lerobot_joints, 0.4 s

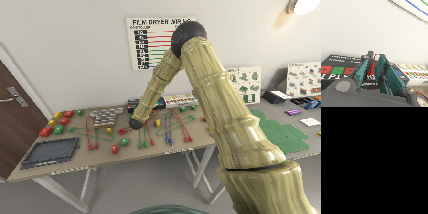R joints 121 4 25 110 31 87 153, 861 -124 98, 93 -37 -6, -37 -93 0, 18. Torso joints 599. Base. Head -17 38. Camera 133 -25 610, 75 -23 -61, -29 -96 0
{"j1.pos": 120.6, "j2.pos": 4.2, "j3.pos": 25.2, "j4.pos": 110.2, "j5.pos": 30.5, "j6.pos": 87.5, "j7.pos": 153.3, "grip.pos": 16, "t1.pos": 598.7, "forward.pos": 0.0, "left.pos": 0.0, "turn_left.pos": 0.0, "pan.pos": -16.9, "tilt.pos": 37.9}

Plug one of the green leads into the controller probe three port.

{"j1.pos": 124.7, "j2.pos": 7.1, "j3.pos": 35.1, "j4.pos": 109.3, "j5.pos": 55.4, "j6.pos": 84.1, "j7.pos": 143.4, "grip.pos": 16, "t1.pos": 599.2, "forward.pos": 0.0, "left.pos": 0.0, "turn_left.pos": 0.0, "pan.pos": -16.8, "tilt.pos": 37.9}
